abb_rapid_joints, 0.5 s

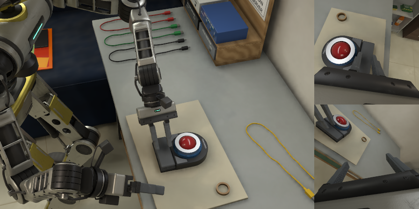R joints 22 26 30 110 55 -97 97, 493 -382 169, 75 34 -57, 67 -34 67, 110. L joints 82 5 -96 77 -106 42 12, 508 -158 63, 29 -57 -77, -91 -41 -4, 28. Torso joints 359. Base. Camera 603 -904 1055, -10 67 -74, 99 16 1
T_ROB_R: MoveAbsJ [22.0,26.4,30.0,109.8,55.0,-96.8,96.7], vmax, fine, tool0;
T_ROB_R: g_MoveTo 110.0;
T_ROB_L: MoveAbsJ [81.8,4.8,-96.2,76.8,-106.0,42.3,11.5], vmax, fine, tool0;
T_ROB_L: g_MoveTo 28.1;
Set_torso [358.7];
Set_base [0.0,0.0,0.0];

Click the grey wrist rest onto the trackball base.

T_ROB_R: MoveAbsJ [22.0,26.4,30.0,109.7,55.0,-96.8,96.6], vmax, fine, tool0;
T_ROB_L: MoveAbsJ [79.6,2.5,-95.9,72.2,-104.3,41.4,10.1], vmax, fine, tool0;
T_ROB_L: g_MoveTo 19.8;
Set_base [-0.1,0.0,0.0];
